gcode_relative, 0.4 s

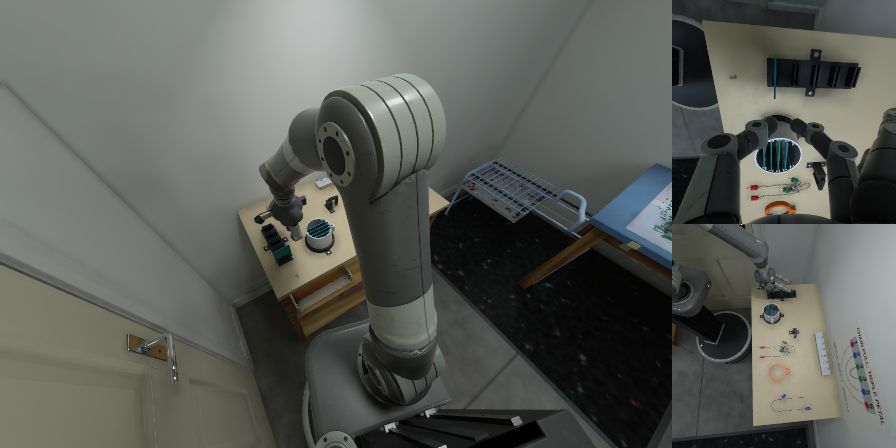R 531 169 142, 11 3 -99, 95 29 12, 16, tips 0 -20 175, 30 125 157, 0 18 178, -30 123 158. Camera 15 137 777, 62 -16 -77, -25 -97 0

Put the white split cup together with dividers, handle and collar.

G91 G1 X-23.0 Y45.0 Z-15.8 A0.0 B0.0 C0.0 S15.8
M100 (thumb) 0.0 -0.2 1.1
M100 (ring) 0.0 0.9 -1.0
